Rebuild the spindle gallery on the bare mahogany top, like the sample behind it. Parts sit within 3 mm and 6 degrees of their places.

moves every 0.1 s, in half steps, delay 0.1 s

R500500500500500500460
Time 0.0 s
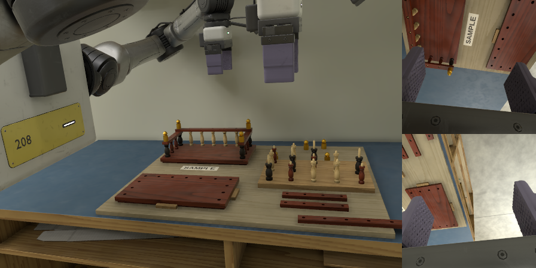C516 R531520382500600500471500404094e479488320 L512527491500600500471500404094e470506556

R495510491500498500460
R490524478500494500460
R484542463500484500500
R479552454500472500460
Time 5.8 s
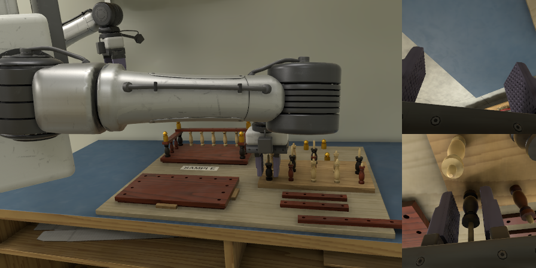C516 R536588455500600500596500471027e536527375 L429527544500600500547500412094e354507561

hold
hold
hold
hold
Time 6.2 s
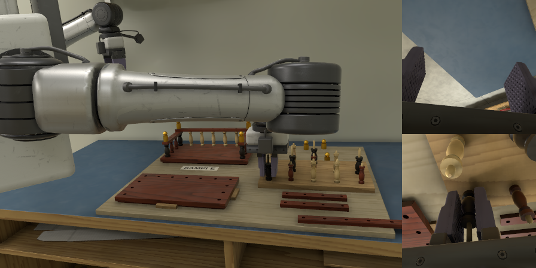C516 R536588455500600500596500471015e536527375 L429527544500600500547500412094e354507561

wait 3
R500486500
R498470502
R496458501
R489458504
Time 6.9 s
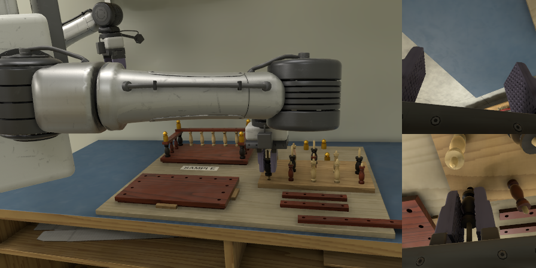C516 R535583455500600500596500471015e536525374 L429527544500600500547500412094e354507561

R464462510
R432472517
R409480521
R399486523e498488538
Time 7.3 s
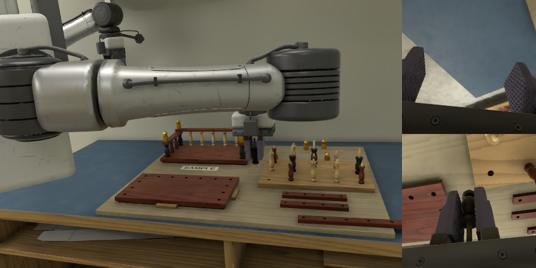C516 R524576458500600500596500471015e536522378 L429527544500600500547500412094e354507561

R396488525e494490550
R396492525
R396494527
R396500525
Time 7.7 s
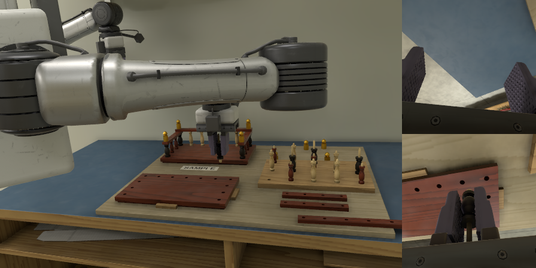C516 R502575464500600500596500471015e535521389 L430527544500600500547500412094e353506561

R396494525
R396496525
R396498525e473502579
R396500525e468502580
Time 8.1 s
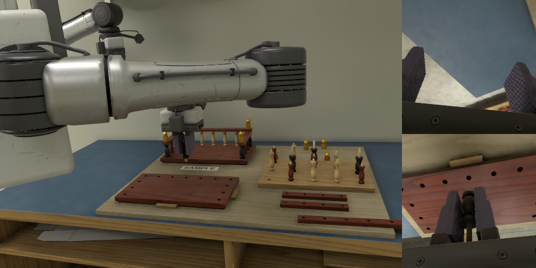C516 R480574469500600500596500471015e530522404 L429527544500600500547500412094e353506561

R397504523e462502583
R401508524e456510582
R420516519
R443522515
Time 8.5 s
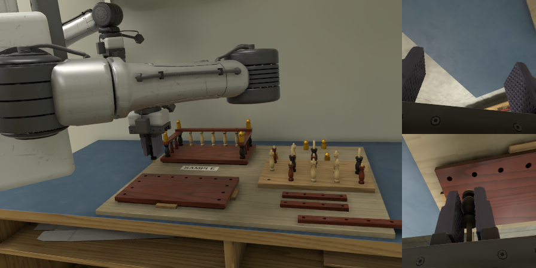C516 R460576474500600500596500471015e522524420 L429527544500600500547500412094e354506561

R471530505
R492532501
R500522500
R502508500
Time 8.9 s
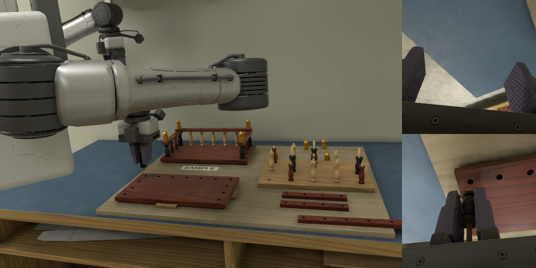C516 R456581474500600500596500471015e520528423 L429527544500600500547500412094e354506561

hold
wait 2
R502508500
R504514503
R504518503
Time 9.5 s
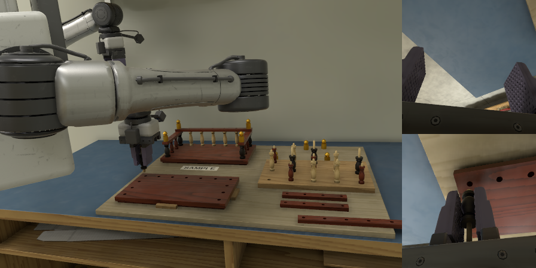C516 R457582474500600500596500471015e520529423 L429527544500600500547500412094e353506561

R502516500
R500514500
R498514500
R500514500
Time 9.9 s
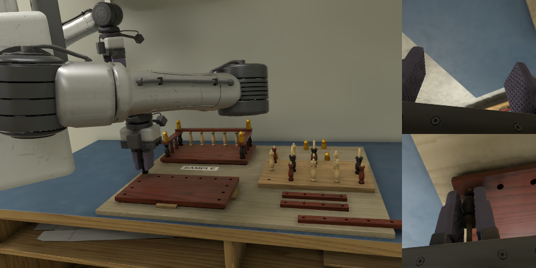C516 R457585475500600500596500471015e519531423 L429527544500600500547500412094e353506561

R500510500
hold
hold
R500502500500500500510
R500502500500500500508
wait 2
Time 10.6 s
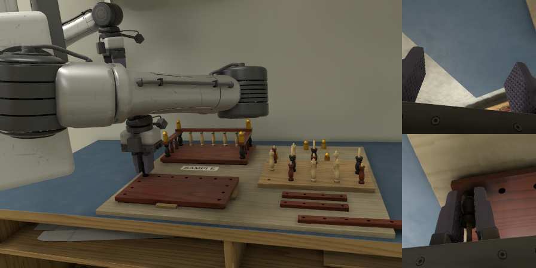C516 R457587475500600500596500471015e519531423 L429527544500600500547500412094e353506561

hold
hold
R500488500
R500470500
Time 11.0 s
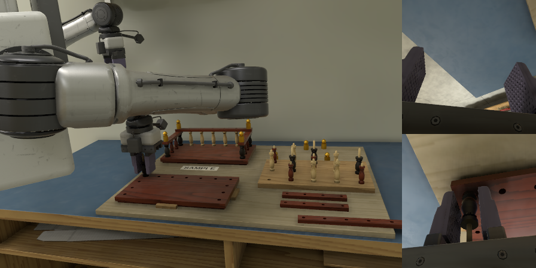C516 R457587475500600500596500471023e519531423 L429527544500600500547500412094e353506561

R502444500
R502418500
R510406502498500500503
R524408504
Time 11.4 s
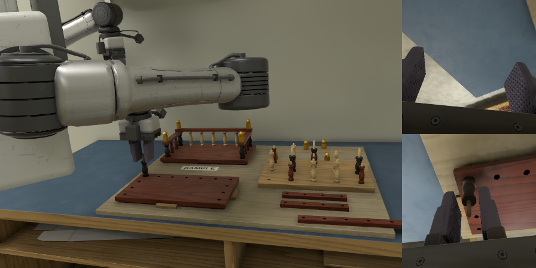C516 R457574475500600500596500471023e520522423 L429527544500600500547500412094e353506561

R544432505500500500500
R564464505
R584494508e526492456
R598506510e527496450
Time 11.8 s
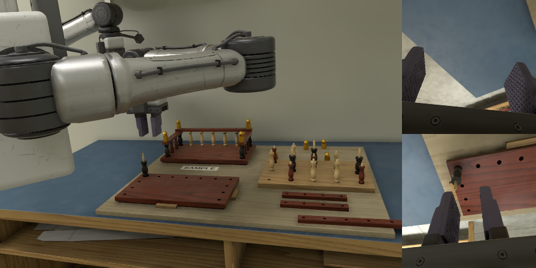C516 R467562476500600500596500471026e525517416 L429527544500600500547500412094e353506561

R606510512
R608512510
R606512510
R606510512
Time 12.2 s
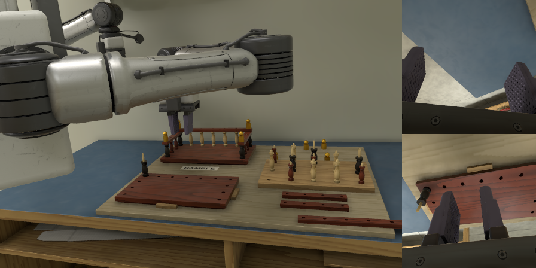C516 R489564478500600500596500471026e530518406 L429527544500600500547500412094e353506561

R607510512
R607510512
R606510510
R606510510e504498490
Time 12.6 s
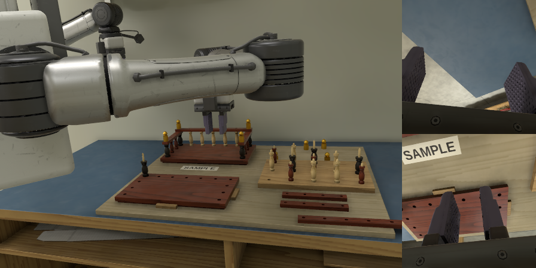C516 R512566481500600500596500471026e531520401 L429527544500600500547500412094e353506561

R606510512
R607510512
R599514513
R585524510
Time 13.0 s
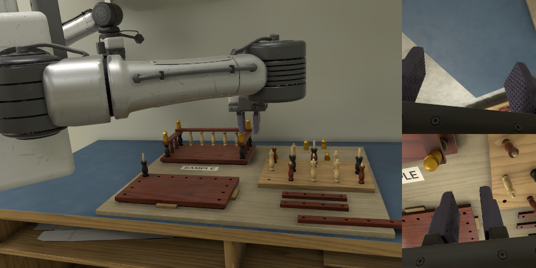C516 R534568483499600500596500471026e531520402 L429527544500600500547500412094e354506561

R559534508
R530542505
R508536503
hold
